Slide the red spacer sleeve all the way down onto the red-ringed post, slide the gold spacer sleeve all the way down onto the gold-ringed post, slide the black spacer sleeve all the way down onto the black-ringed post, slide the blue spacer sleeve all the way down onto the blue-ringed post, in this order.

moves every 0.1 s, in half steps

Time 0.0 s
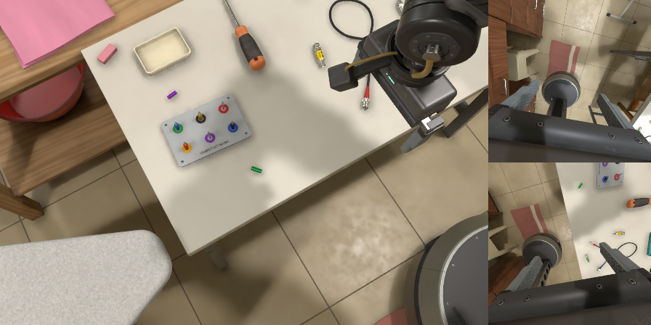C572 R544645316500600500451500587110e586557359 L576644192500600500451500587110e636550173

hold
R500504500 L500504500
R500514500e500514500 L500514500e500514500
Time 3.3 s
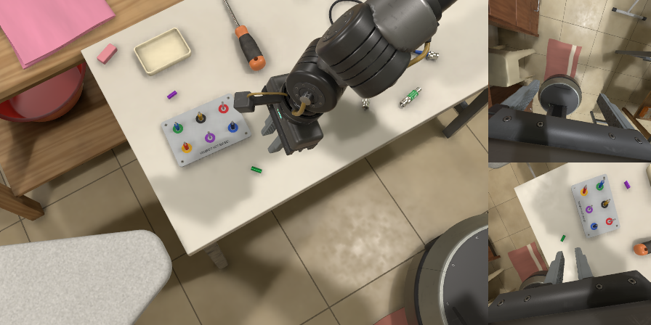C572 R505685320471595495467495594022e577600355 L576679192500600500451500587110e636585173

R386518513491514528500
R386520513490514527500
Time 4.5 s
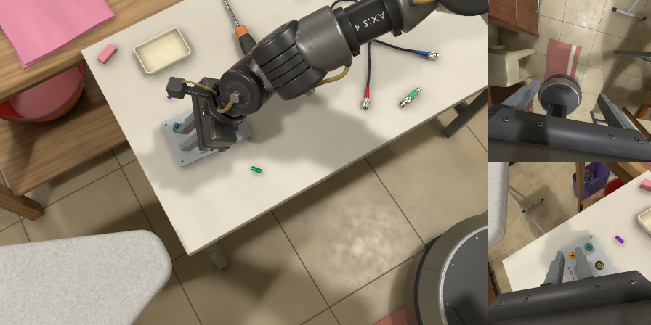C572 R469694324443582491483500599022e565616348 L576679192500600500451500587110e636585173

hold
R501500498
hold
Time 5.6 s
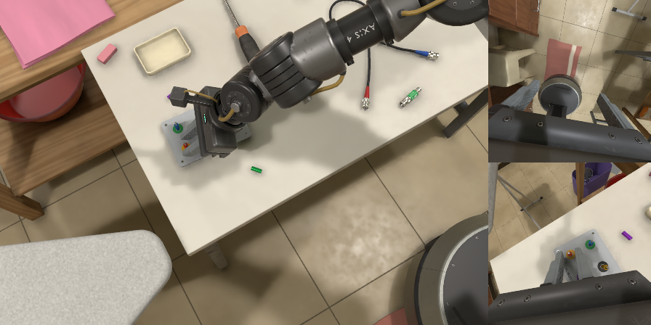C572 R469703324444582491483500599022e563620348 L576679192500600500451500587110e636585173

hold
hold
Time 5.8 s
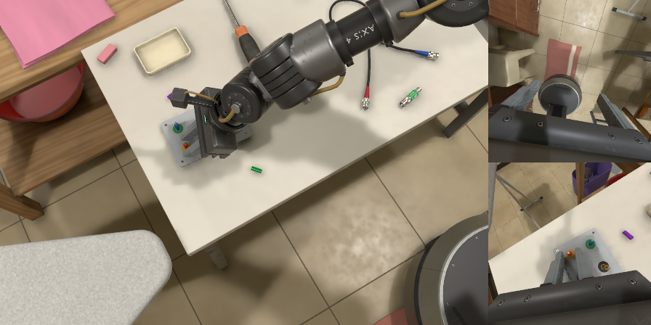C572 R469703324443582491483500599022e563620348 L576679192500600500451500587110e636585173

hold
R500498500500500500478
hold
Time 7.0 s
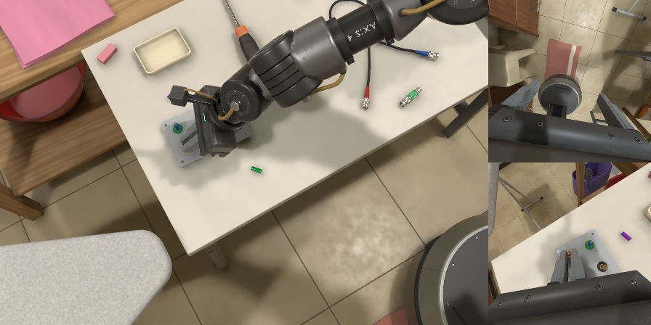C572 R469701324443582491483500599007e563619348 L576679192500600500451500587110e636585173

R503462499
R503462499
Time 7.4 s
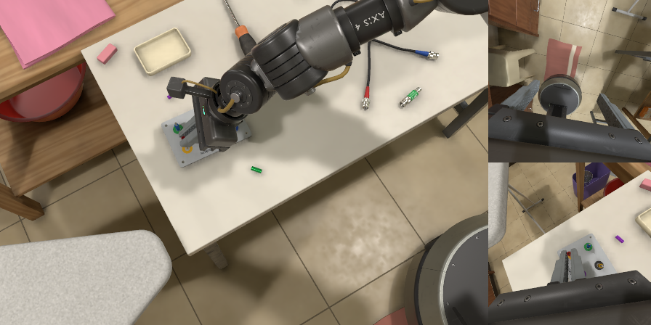C572 R469694325443582491483500599007e565616349 L576679192500600500451500587110e636585173

R523484530
R543490555
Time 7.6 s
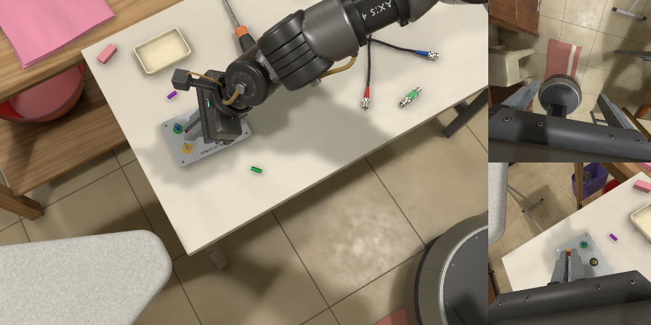C572 R472693328443582491484500599007e567615352 L576679192500600500451500587110e636585173

R559496570
R565500576
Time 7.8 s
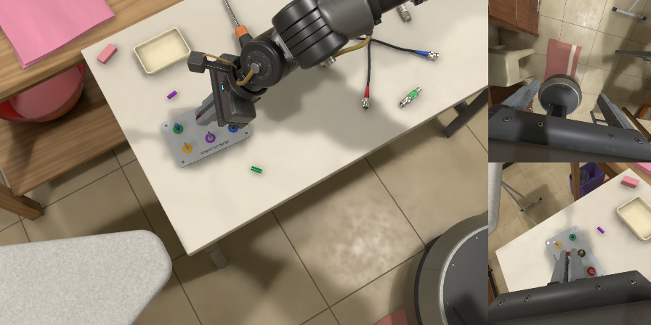C572 R478692336443582491484500599007e572616360 L576679192500600500451500587110e636585173

R557502566
R541504546
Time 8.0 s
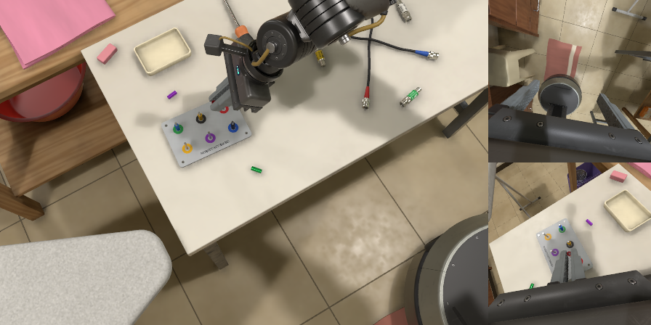C572 R483692342443582490483500599007e578618368 L576679192500600500451500587110e636585173

R525508528
R511510512
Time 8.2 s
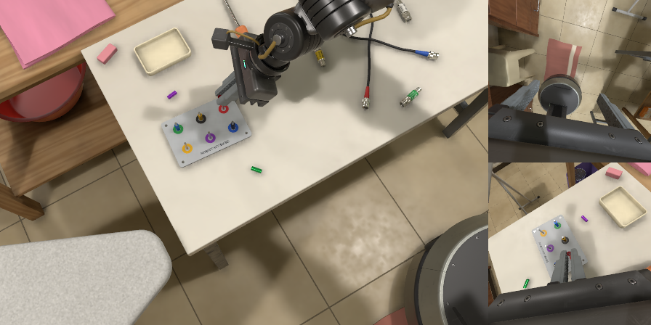C572 R485693344443582490483500599007e581620371 L576679192500600500451500587110e636585173

R504512505
R502508501
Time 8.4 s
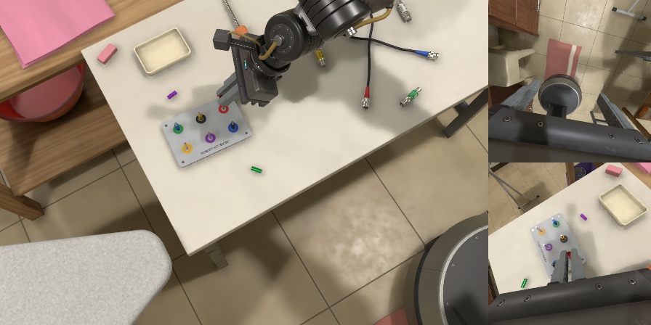C572 R486694345444582491484500599007e581621372 L576679192500600500451500587110e636585173

R500504500
hold
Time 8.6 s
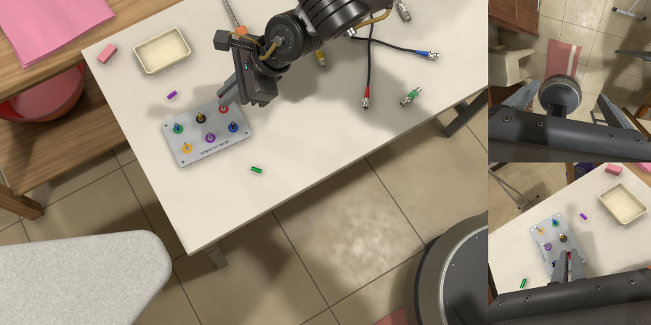C572 R486695345444582491484500599007e581622372 L576679192500600500451500587110e636585173

hold
hold
R500500500
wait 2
R502502501
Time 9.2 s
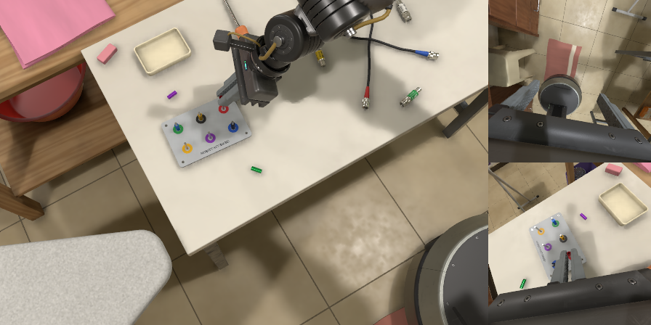C572 R486695345443582491484500599007e581622372 L576679192500600500451500587110e636585173

R502506501
R501508498
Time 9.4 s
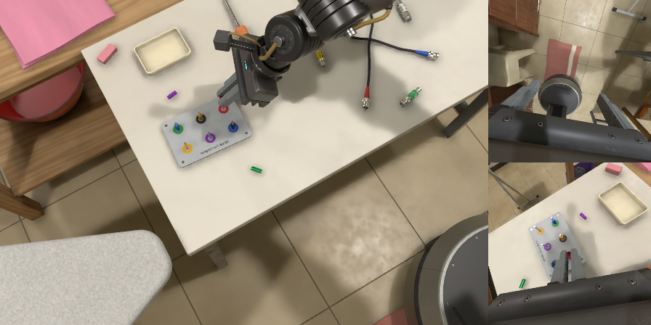C572 R486695345443582491484500599007e581622372 L576679192500600500451500587110e636585173

R501508498
hold
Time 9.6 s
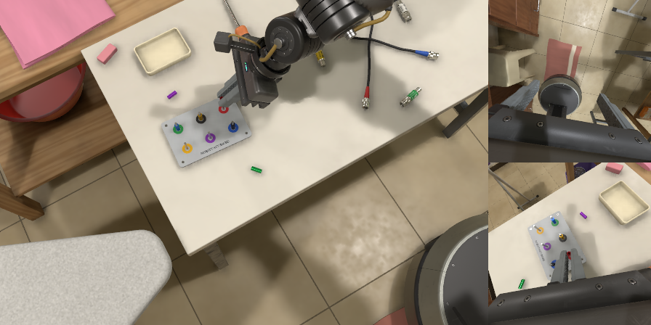C572 R486696345443582491484500599007e581622372 L576679192500600500451500587110e636585173

R500502500
hold
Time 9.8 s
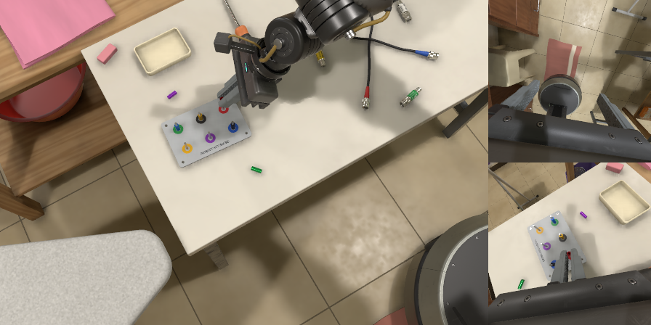C572 R486697345443582491484500599007e581622372 L576679192500600500451500587110e636585173

hold
R500508500
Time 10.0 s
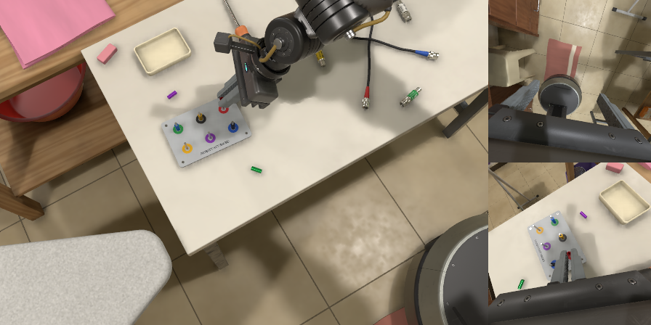C572 R486697345443582491484500599007e581622372 L576679192500600500451500587110e636585173

R500518500
R502526501
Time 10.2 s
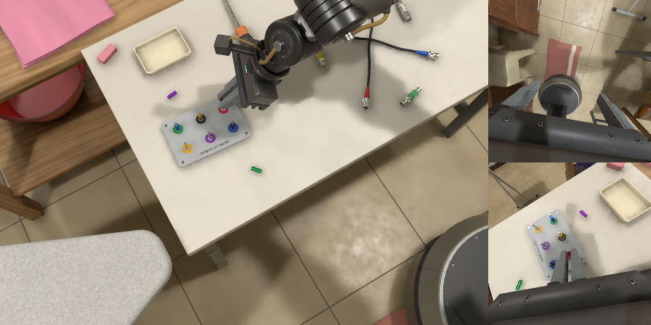C572 R486699345443582491484500599007e581623372 L576679192500600500451500587110e636585173

R500528500
R501524498
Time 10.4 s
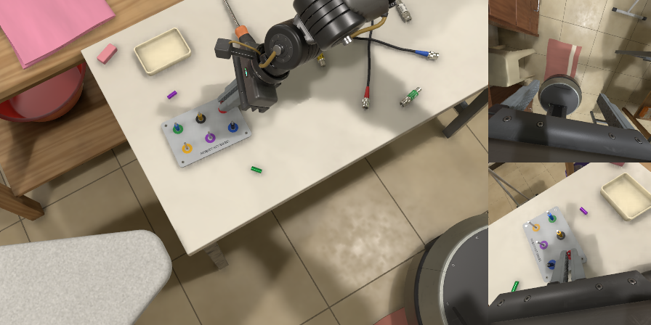C572 R486702345444582491484500599007e580624372 L576679192500600500451500587110e636585173

R501516498
R503508499
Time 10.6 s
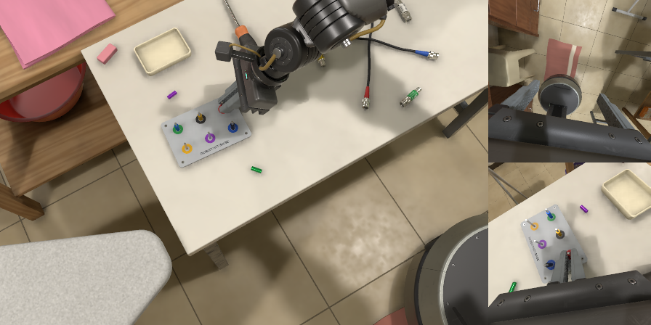C572 R486703345443582491484500599007e580625372 L576679192500600500451500587110e636585173

R502502501
hold
hold
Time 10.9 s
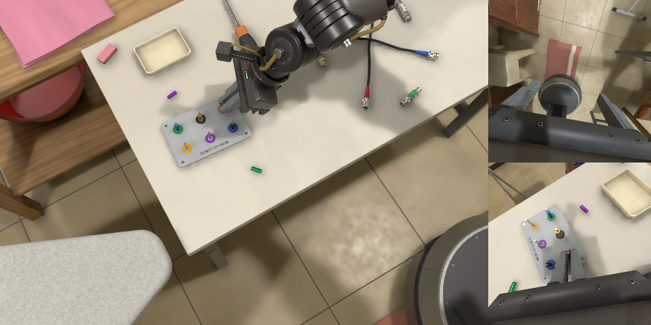C572 R486703345443582491483500599007e580625372 L576679192500600500451500587110e636585173

hold
R500502500500500500515
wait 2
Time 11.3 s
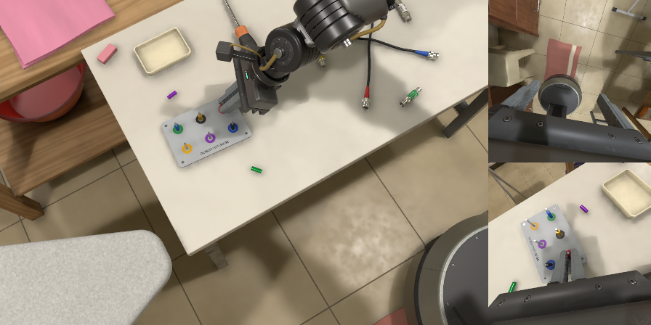C572 R486703345443582491483500599011e580625372 L576679192500600500451500587110e636585173

hold
R500496500
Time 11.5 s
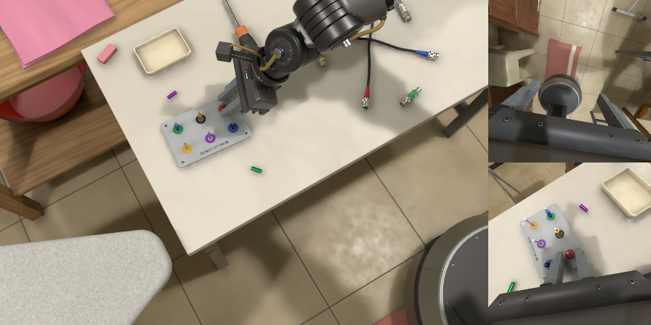C572 R486704345443582491484500599022e580625372 L576679192500600500451500587110e636585173

R501486498
R501474498
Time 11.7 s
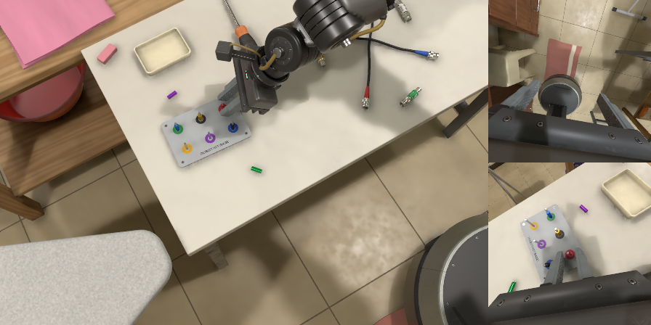C572 R486703345443582491483500599022e580625372 L576679192500600500451500587110e636585173

R500462500
R498456499
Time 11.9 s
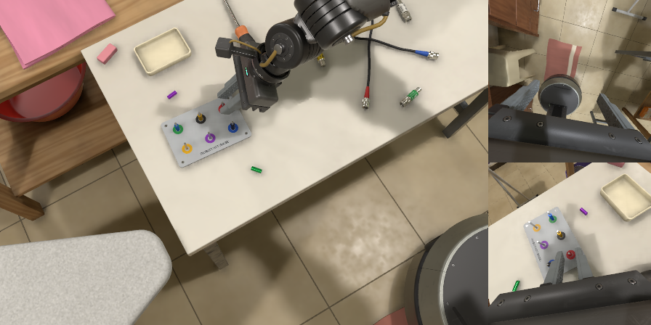C572 R486699345443582490483500599022e581624372 L576679192500600500451500587110e636585173

R491464496
R479476488
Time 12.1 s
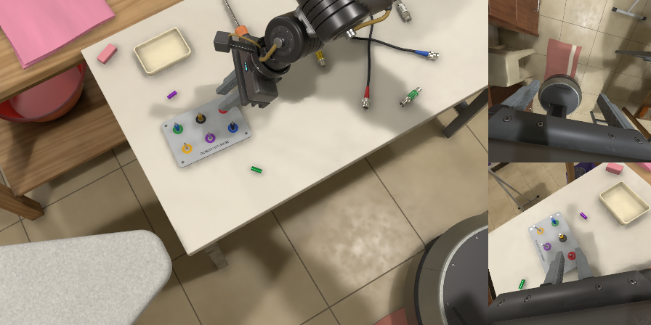C572 R485695344443582490483500599022e581622372 L576679192500600500451500587110e636585173

R462488482
R450496477
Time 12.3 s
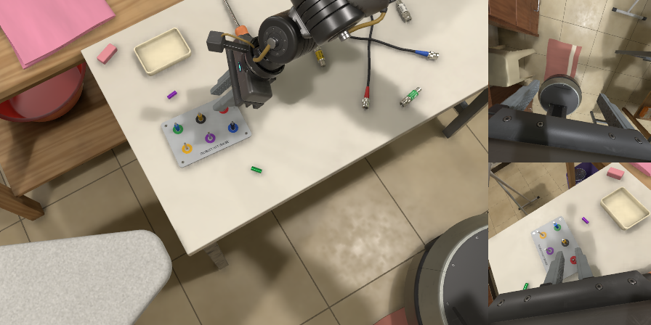C572 R482694343443582491483500599022e578619368 L576679192500600500451500587110e636585173

R455502478
R468504484
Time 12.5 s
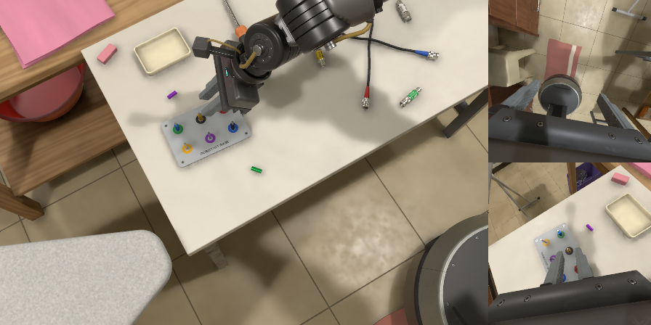C572 R477694340444582491483500599022e574618363 L576679192500600500451500587110e636585173

R486506493
R495506497
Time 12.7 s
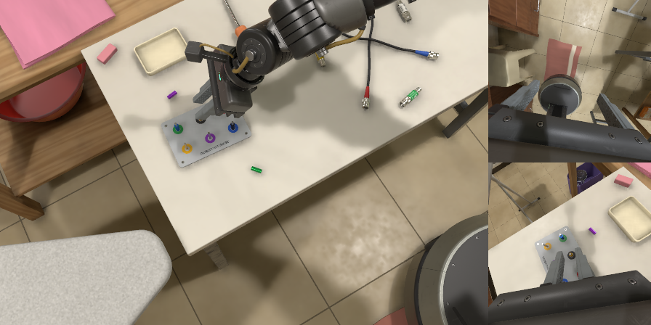C572 R475695340443582491484500599022e572618361 L576679192500600500451500587110e636585173

hold
R500502500
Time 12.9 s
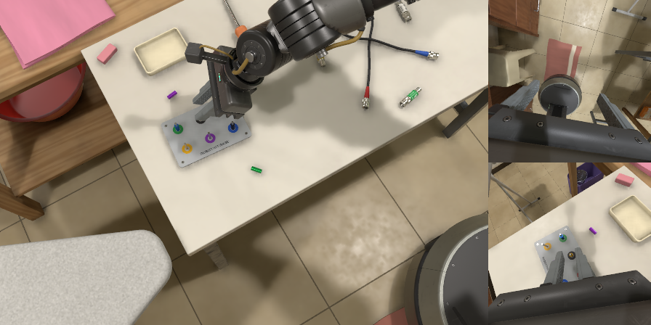C572 R475695339443582491484500599022e572618361 L576679192500600500451500587110e636585173

hold
hold
hold
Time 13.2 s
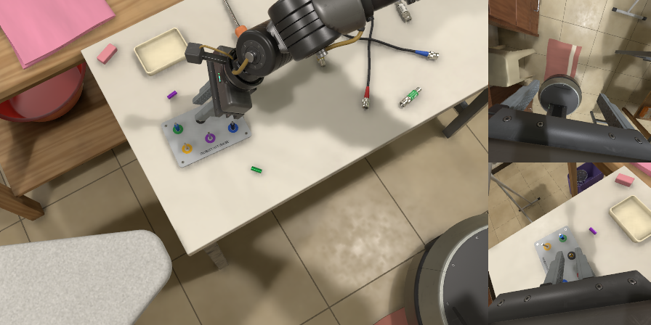C572 R475696339443582491483500599022e572618361 L576679192500600500451500587110e636585173

R501512498
R501526498
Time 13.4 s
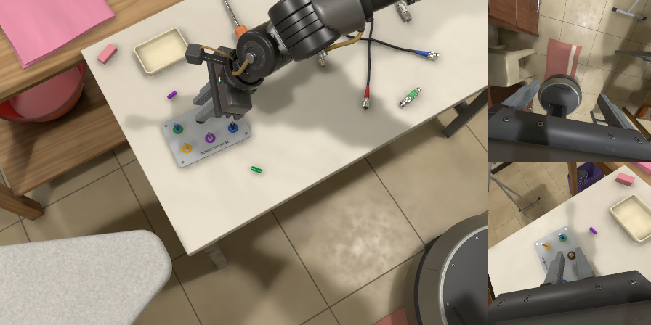C572 R475697339443582490483500599022e572619361 L576679192500600500451500587110e636585173

R500534500
R500532500
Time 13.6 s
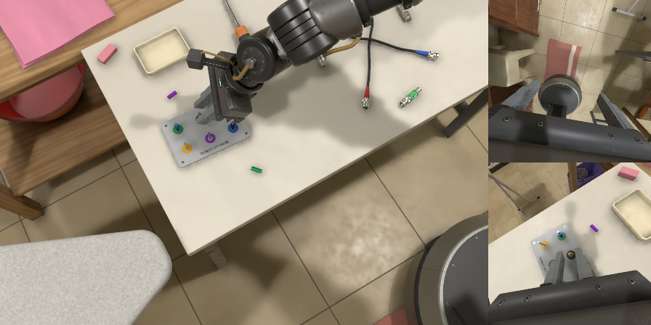C572 R475700339443582490483500599022e571620361 L576679192500600500451500587110e636585173

R500524500
R503514499
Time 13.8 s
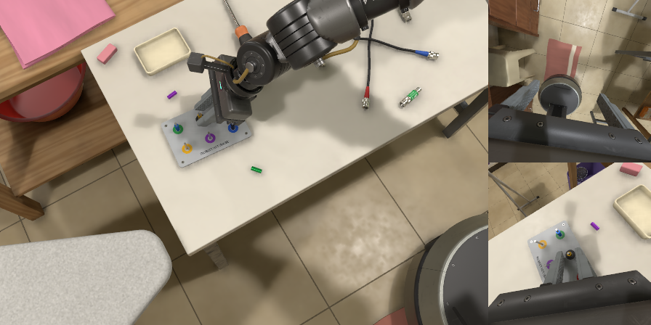C572 R475703339443582491483500599022e571621360 L576679192500600500451500587110e636585173

hold
hold
R500500500
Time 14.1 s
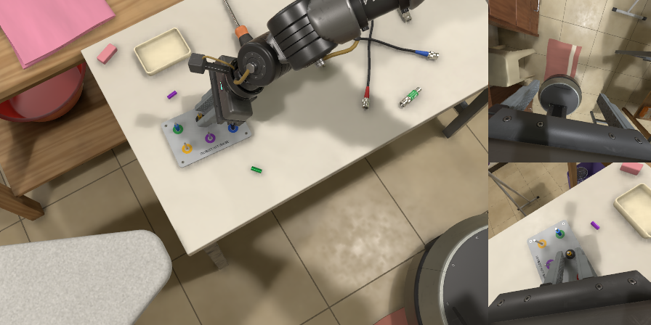C572 R475703339443582491483500599022e571622361 L576679192500600500451500587110e636585173

R500500500500500500478
hold
hold
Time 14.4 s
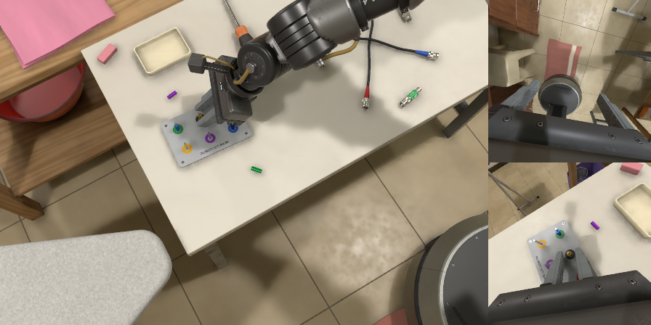C572 R475703339443582491483500599015e571622361 L576679192500600500451500587110e636585173

hold
hold
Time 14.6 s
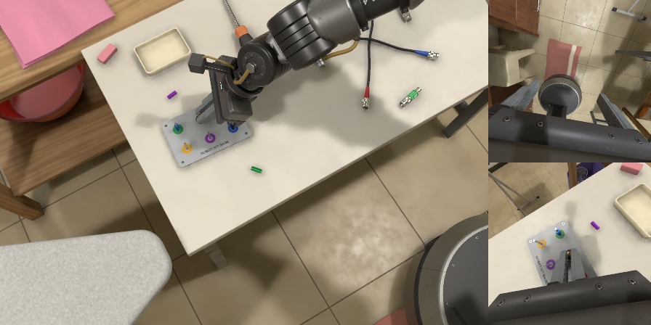C572 R475703339443582491483500599007e571622361 L576679192500600500451500587110e636585173

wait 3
R500490500
R500480500
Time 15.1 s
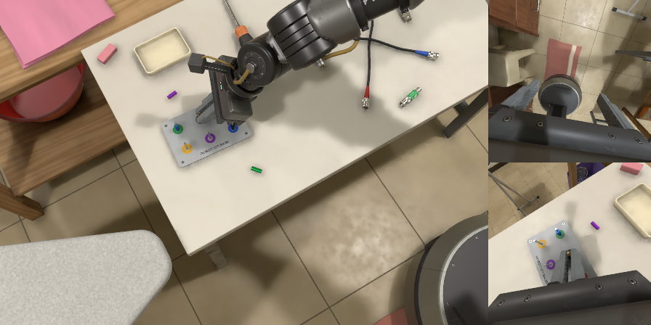C572 R475703339443582490483500599007e571622361 L576679192500600500451500587110e636585173

R500470500
R501464498
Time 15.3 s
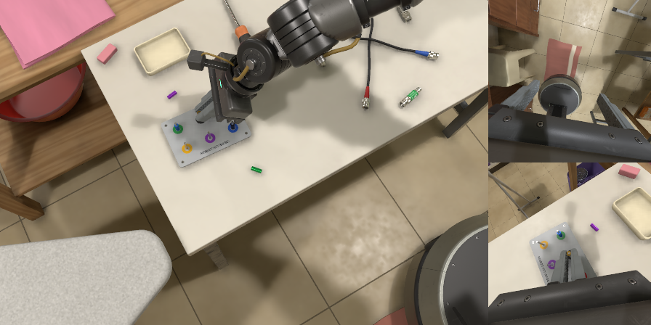C572 R475700339443582490483500599007e571620361 L576679192500600500451500587110e636585173

R501462498
R499466497
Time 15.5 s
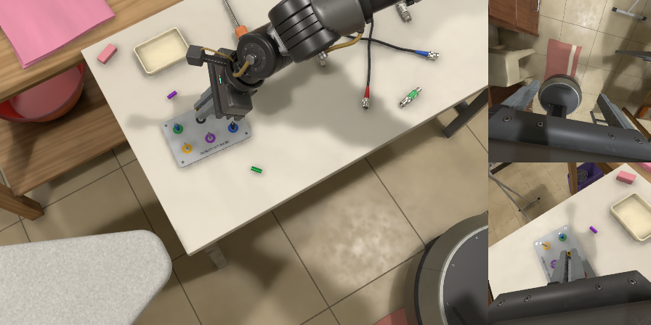C572 R475696339443582490483500599007e572619361 L576679192500600500451500587110e636585173

R494474484
R486482467
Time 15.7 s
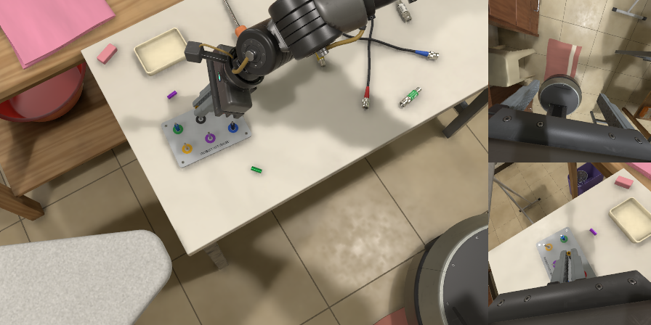C572 R475693338443582490483500599007e572617360 L576679192500600500451500587110e636585173

R479492445
R473498432
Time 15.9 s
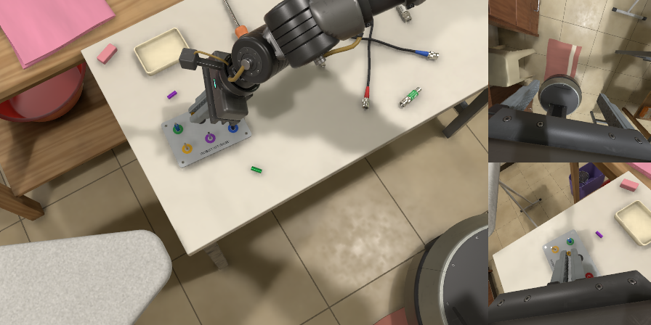C572 R473692334443582491483500599007e570616357 L576679192500600500451500587110e636585173

R476504439
R483506457
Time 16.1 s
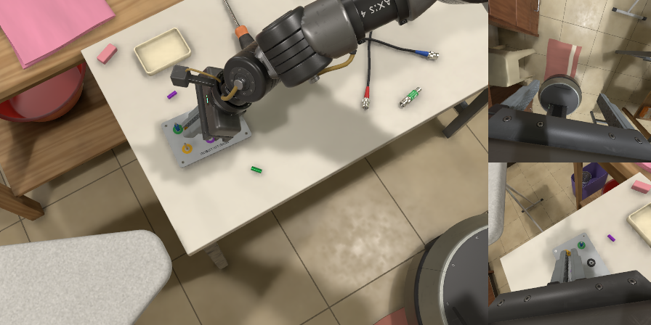C572 R470693327443582491483500599007e566615351 L576679192500600500451500587110e636585173

R492508480
R499510494
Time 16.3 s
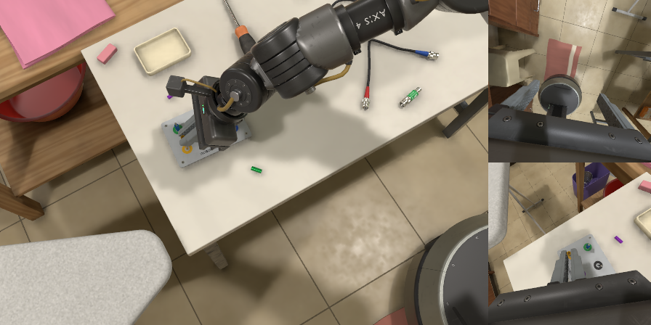C572 R469694324443582491484500599007e565616349 L576679192500600500451500587110e636585173

R501508498
hold
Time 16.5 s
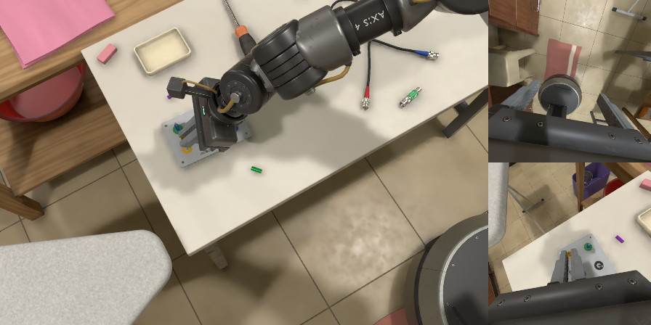C572 R469695324443582491484500599007e565616349 L576679192500600500451500587110e636585173

R500502500
hold
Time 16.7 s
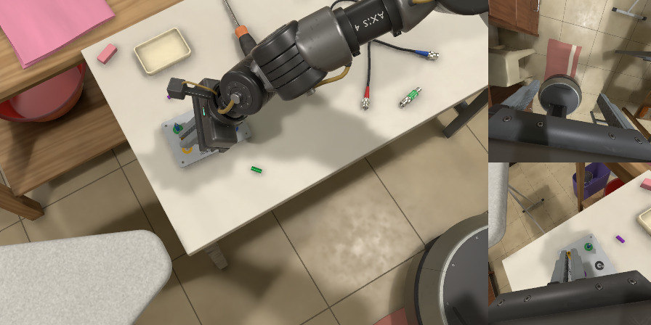C572 R469695324443582491483500599007e565616349 L576679192500600500451500587110e636585173

R502500501
hold
hold
